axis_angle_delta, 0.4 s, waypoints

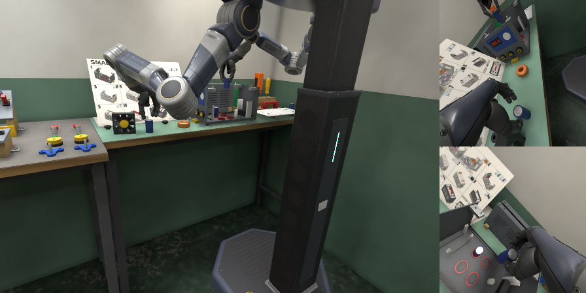R 468 -35 1018, -1 0 -100, 97 24 -1, 21, tips 16 29 124, 24 66 125, 7 65 125, -10 43 56, -22 41 51. L 372 400 891, 0 0 -100, -50 87 0, 42, tips 15 -19 125, 23 -75 125, 7 -76 125, -10 -40 66, -22 -39 60. Base. Camera -550 689 1104, 78 -53 -34, -55 -83 5

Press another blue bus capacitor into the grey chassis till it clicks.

right position: 0.0 0.6 -9.3; rotation: 0.00 -0.37 0.93 0.8; gripper: 0.7; thumb: 0.4 3.1 -1.3; index: -0.3 -1.6 -0.5; middle: -0.1 -1.4 -0.6; ring: 0.0 -0.1 0.0; little: 0.1 0.0 0.1
left position: 0.0 -0.1 0.0; rotation: 0.93 -0.20 -0.32 0.1; gripper: 4.2; thumb: 0.0 0.0 0.0; index: 0.0 0.0 0.0; middle: 0.0 0.0 0.0; ring: 0.0 0.0 0.0; little: 0.0 0.0 0.0
